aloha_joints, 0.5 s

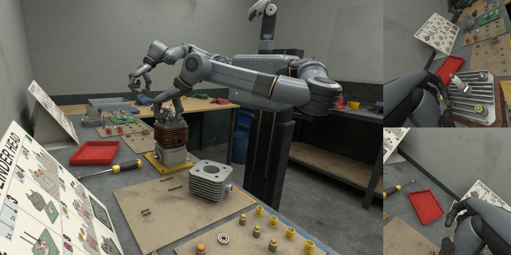R joints 58 108 -55 133 75 -58 58, 529 -325 236, 0 0 -100, 100 -10 0, 9, tips 17 28 107, 26 64 109, 6 43 74, -13 40 67. L joints 65 46 -55 107 70 -65 16, 582 -13 174, 0 1 -100, -58 82 1, 7, tips 17 -29 107, 25 -62 109, 6 -44 75, -13 -40 67. Torso joints 670. Base. Camera 976 585 379, -62 -73 -29, -77 64 4
[1.142, 0.812, -0.968, 1.875, 1.230, -1.137, 0.285, 0.07, 0.017, -0.029, 0.107, 0.025, -0.062, 0.109, 0.006, -0.044, 0.075, -0.013, -0.040, 0.067, 1.020, 1.892, -0.961, 2.316, 1.304, -1.005, 1.013, 0.09, 0.017, 0.028, 0.107, 0.026, 0.064, 0.109, 0.006, 0.043, 0.074, -0.013, 0.040, 0.067, 0.670, 0.000, 0.000, 0.000]

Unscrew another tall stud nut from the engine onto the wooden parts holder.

[1.222, 0.657, -0.867, 1.505, 1.766, -1.353, -0.731, 0.07, 0.018, -0.030, 0.107, 0.025, -0.062, 0.109, 0.006, -0.043, 0.075, -0.013, -0.040, 0.066, 1.021, 1.894, -0.960, 2.319, 1.304, -1.006, 1.015, 0.09, 0.018, 0.027, 0.107, 0.026, 0.064, 0.109, 0.006, 0.043, 0.074, -0.013, 0.040, 0.066, 0.670, 0.000, 0.000, 0.000]
